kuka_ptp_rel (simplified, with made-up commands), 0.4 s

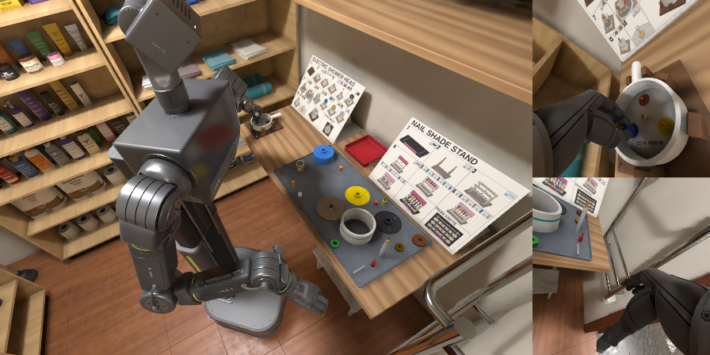R joints -17 18 -9 131 3 -75 19, 380 -199 139, 0 0 -100, 100 0 0, 81, tips 13 -10 103, 18 89 104, 3 90 105, -11 90 102, -24 88 86. L joints -49 18 63 76 37 -35 9, -56 691 48, -16 6 -99, -30 -96 -1, 5, tips 13 -31 104, 20 -48 104, 4 -49 105, -8 -36 48, -18 -34 44. Torso joints 930. Base. Camera 415 -419 925, -26 60 -75, 96 27 -11

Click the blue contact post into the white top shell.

R: PTP_REL {A1 0.08, A2 -0.09, A3 -0.14, A4 0.01, A5 -0.17, A6 -0.12, A7 0.02}
L: PTP_REL {A1 1.16, A2 0.57, A3 -0.88, A4 -2.64, A5 0.12, A6 1.66, A7 -0.80}
L: GRIP(0.0)
L: SET_thumb({thumb_x -1.6, thumb_y 5.4, thumb_z 2.9})
L: SET_index({index_x 0.9, index_y -4.0, index_z 1.5})
L: SET_middle({middle_x 0.5, middle_y -1.7, middle_z 1.8})
L: SET_ring({ring_x -0.9, ring_y 0.0, ring_z -1.5})
L: SET_little({little_x -0.4, little_y -0.8, little_z -1.7})
